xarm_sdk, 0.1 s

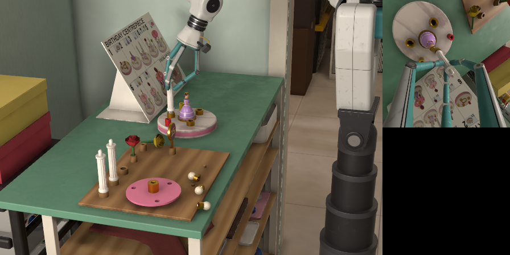R 604 -129 133, 36 19 -91, 80 43 41, 15, tips 0 -14 198, 12 8 199, -11 7 199. Camera -169 1614 813, 34 -85 -40, -93 -37 -2
arm.set_servo_cartesian([603.5, -128.6, 132.5, 155.7, 0.0, 118.2])
arm.set_gripper_position(74)
arm.move_thumb(0.0, -13.9, 198.1)
arm.move_index(12.5, 8.5, 199.2)
arm.move_middle(-11.2, 6.8, 199.0)

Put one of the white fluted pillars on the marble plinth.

arm.set_servo_cartesian([603.1, -128.5, 124.3, 155.7, 0.0, 118.2])
arm.set_gripper_position(2)
arm.move_thumb(0.0, -4.6, 195.3)
arm.move_index(-1.2, 0.9, 194.5)
arm.move_middle(2.8, 0.8, 194.0)
